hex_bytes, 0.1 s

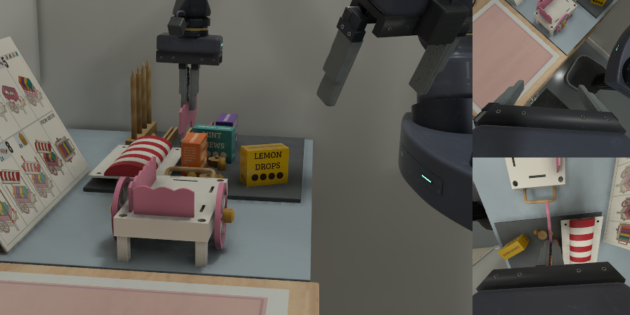R -80 275 1313, -2 100 0, -99 -2 11, 3. L 141 129 719, -25 89 39, 85 0 53, 110. Base. Camera 444, 1 28 96, 100 -2 0

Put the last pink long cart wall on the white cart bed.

91E7AE7EF81B7F7804FFF800800800800800800000800800800
